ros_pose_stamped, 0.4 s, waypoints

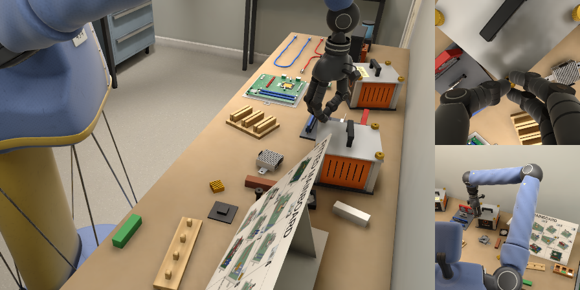R 801 -84 140, 0 0 -100, -92 -39 -1, 0, tips 0 -7 172, 15 11 176, -15 9 176. Base. Camera 463 -979 662, 4 82 -57, 100 -4 1
pose: {position: {x: 0.8007, y: -0.0845, z: 0.1402}, orientation: {x: -0.833, y: 0.553, z: -0.002, w: 0.002}}
gripper: {position: 0.0000}
thumb: {thumb_x: 0.0000, thumb_y: -0.0065, thumb_z: 0.1720}
index: {index_x: 0.0152, index_y: 0.0111, index_z: 0.1762}
middle: {middle_x: -0.0152, middle_y: 0.0095, middle_z: 0.1764}
base: {forward: 0.0000, left: 0.0000, turn_left: 0.000}

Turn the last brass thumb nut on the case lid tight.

pose: {position: {x: 0.8010, y: -0.0865, z: 0.1367}, orientation: {x: -0.544, y: 0.839, z: 0.000, w: -0.001}}
gripper: {position: 0.0001}
thumb: {thumb_x: 0.0000, thumb_y: 0.0076, thumb_z: 0.1640}
index: {index_x: 0.0152, index_y: -0.0037, index_z: 0.1692}
middle: {middle_x: -0.0152, middle_y: -0.0053, middle_z: 0.1694}
base: {forward: 0.0000, left: 0.0000, turn_left: 0.001}
